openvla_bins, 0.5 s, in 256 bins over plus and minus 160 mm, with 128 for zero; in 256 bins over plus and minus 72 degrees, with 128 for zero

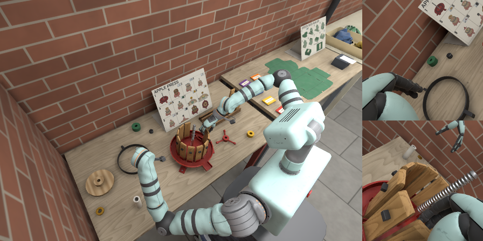R 145 65 1143, -7 65 75, -93 23 -28, 25, tips 13 21 105, 18 58 106, 3 58 105. L -177 188 946, -3 64 76, 43 70 -57, 81, tips 13 10 103, 18 -89 104, 3 -90 105. Base. Camera 1092, 3 -65 -76

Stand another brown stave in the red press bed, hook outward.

139 99 114 128 134 135 80 128 128 128 128 128 128 128 128 128 128 128 128 128 128 128 255 128 128 128 128 128 128 128 128 128 128 128 128
